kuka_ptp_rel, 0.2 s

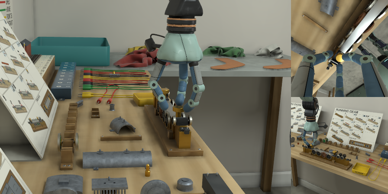R joints -27 17 116 -6 39 -168, 364 195 89, 0 0 -100, -94 -34 0, 31, tips 0 -28 147, 13 8 141, -23 14 146. Torso joints 272. Base. Camera 340 1053 304, 10 -97 -23, -99 -11 3

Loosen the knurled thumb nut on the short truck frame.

PTP_REL {A1 0.01, A2 -0.03, A3 0.14, A4 0.01, A5 -0.11, A6 -0.01}
GRIP(57.2)
SET_index({index_x 4.9, index_y 2.6, index_z 1.0})
SET_middle({middle_x 4.0, middle_y -2.3, middle_z -0.4})
